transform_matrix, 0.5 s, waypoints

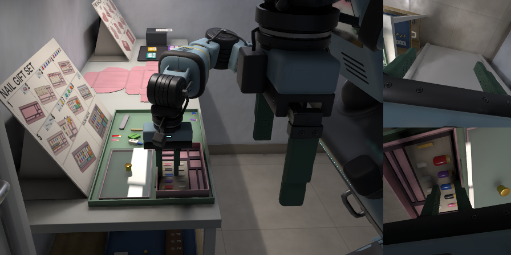R 506 -164 29, 0 0 -100, 100 3 0, 28. L 387 261 332, 0 0 -100, 0 100 0, 110. Base. Camera 494 582 536, -5 -88 -46, -100 5 2
right matrix: -0.034 0.999 0.004 0.506 0.999 0.034 0.002 -0.164 0.002 0.004 -1.000 0.029; gripper: 0.028
left matrix: -1.000 0.000 0.001 0.387 0.000 1.000 0.000 0.261 -0.001 0.000 -1.000 0.332; gripper: 0.110
base: 0.000 0.000 0.000

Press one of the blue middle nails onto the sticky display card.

right matrix: -0.034 0.999 0.004 0.507 0.999 0.034 0.002 -0.165 0.002 0.004 -1.000 0.029; gripper: 0.008
